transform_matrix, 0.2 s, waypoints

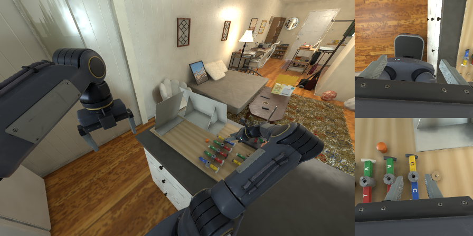R 265 -688 81, 62 10 -77, 16 -99 0, 44. L 374 -52 407, 0 0 -100, 0 -100 0, 110. Base. Camera 40 -55 700, 62 -47 -62, -60 -80 0
right matrix: 0.764 0.164 0.624 0.265 0.127 -0.986 0.103 -0.688 0.633 0.000 -0.774 0.081; gripper: 0.044
left matrix: 1.000 0.000 -0.002 0.374 0.000 -1.000 0.001 -0.052 -0.002 -0.001 -1.000 0.407; gripper: 0.110
base: 0.000 0.000 0.000

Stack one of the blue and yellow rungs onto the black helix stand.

right matrix: 0.753 0.184 0.632 0.266 0.140 -0.983 0.119 -0.687 0.643 -0.001 -0.766 0.078
